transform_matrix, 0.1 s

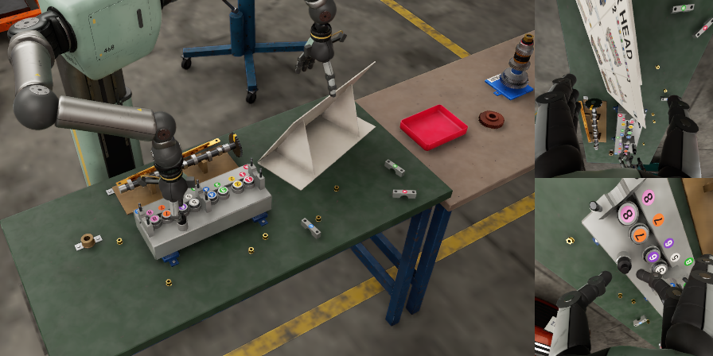R 542 -161 156, -2 6 -100, -69 72 5, 35, tips 0 -27 145, 23 100 132, 0 26 146, -23 99 133. L 564 391 322, 1 0 -100, 97 -24 1, 126, tips 0 76 145, 23 -74 147, 0 -74 147, -23 -74 147. Base. Camera 1505 -796 1438, -49 50 -72, 72 70 0
right matrix: -0.724 -0.690 -0.020 0.542 -0.690 0.722 0.055 -0.161 -0.024 0.054 -0.998 0.156; gripper: 0.035; thumb: 0.000 -0.027 0.145; index: 0.023 0.100 0.132; middle: 0.000 0.026 0.146; ring: -0.023 0.099 0.133
left matrix: 0.243 0.970 0.009 0.564 0.970 -0.243 -0.004 0.391 -0.002 0.010 -1.000 0.322; gripper: 0.126; thumb: 0.000 0.076 0.145; index: 0.023 -0.074 0.147; middle: 0.000 -0.074 0.147; ring: -0.023 -0.074 0.147
base: 0.000 0.000 0.000

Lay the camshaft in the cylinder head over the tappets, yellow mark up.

right matrix: -0.727 -0.686 -0.001 0.542 -0.686 0.727 0.022 -0.160 -0.014 0.017 -1.000 0.173; gripper: 0.036; thumb: 0.000 -0.027 0.144; index: 0.023 0.102 0.129; middle: 0.000 0.027 0.146; ring: -0.023 0.104 0.128
left matrix: 0.243 0.970 0.010 0.564 0.970 -0.243 -0.004 0.392 -0.001 0.010 -1.000 0.322
